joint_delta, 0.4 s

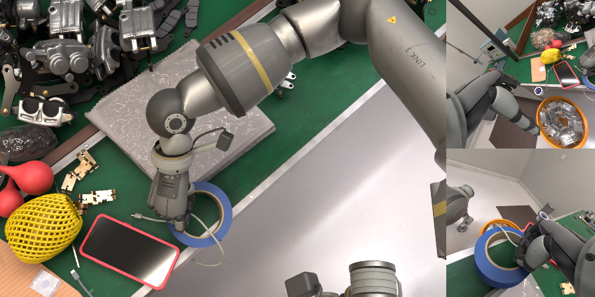R joints 84 68 -76 101 112 -60 -56, 559 -252 36, -17 4 -98, 22 98 0, 0, tips 15 34 91, 16 45 92, 5 38 54, -9 36 48, -18 35 44. L joints 137 19 -87 130 75 -98 109, 509 -34 281, 0 0 -100, -100 0 0, 81, tips 13 10 103, 18 -89 104, 3 -90 105, -11 -90 102, -24 -88 86. Torso joints 152. Camera 483 -43 849, 3 -38 -93, -100 -6 -1

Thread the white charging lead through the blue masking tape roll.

Rt500503498i500497498m500500501r500500500l500500501
